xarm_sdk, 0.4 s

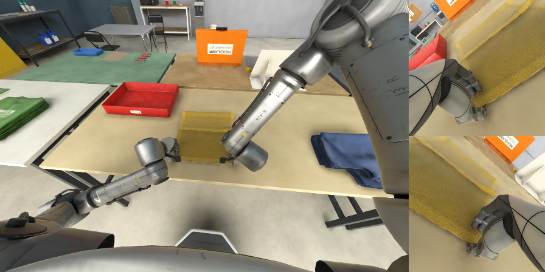R 488 -95 18, 3 0 -100, 100 4 3, 32, tips 15 27 135, 25 75 136, 7 75 135, -11 75 131. L 476 190 17, 3 0 -100, -100 0 -3, 33, tips 15 -27 134, 25 -75 136, 7 -75 135, -11 -75 131. Base. Head 6 49. Camera 131 9 577, 65 6 -75, 10 -100 0
right.set_servo_cartesian([487.8, -94.9, 17.6, 178.5, 0.3, 92.1])
right.set_gripper_position(262)
right.move_thumb(14.6, 26.9, 134.5)
right.move_index(25.0, 74.7, 136.1)
right.move_middle(6.5, 75.2, 135.3)
right.move_ring(-11.1, 74.9, 131.4)
left.set_servo_cartesian([476.2, 190.0, 17.0, -178.3, -0.1, -90.0])
left.set_gripper_position(267)
left.move_thumb(14.6, -26.6, 134.4)
left.move_index(25.0, -75.3, 135.6)
left.move_middle(6.5, -75.5, 135.1)
left.move_ring(-11.2, -75.1, 131.4)
base.move(0.0, 0.0, 0.0)
head.move(5.6, 48.7)

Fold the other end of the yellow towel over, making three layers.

right.set_servo_cartesian([491.4, -95.2, 14.9, 178.6, 0.3, 92.1])
right.set_gripper_position(139)
right.move_thumb(16.1, 34.5, 134.5)
right.move_index(25.0, 65.9, 135.1)
right.move_middle(6.5, 67.5, 135.2)
right.move_ring(-11.1, 67.2, 131.5)
left.set_servo_cartesian([479.6, 190.1, 13.2, -179.0, 0.1, -90.1])
left.set_gripper_position(157)
left.move_thumb(16.0, -33.1, 134.4)
left.move_index(25.0, -66.6, 135.7)
left.move_middle(6.5, -67.9, 135.1)
left.move_ring(-11.2, -67.4, 131.4)
base.move(0.1, 0.0, 0.0)
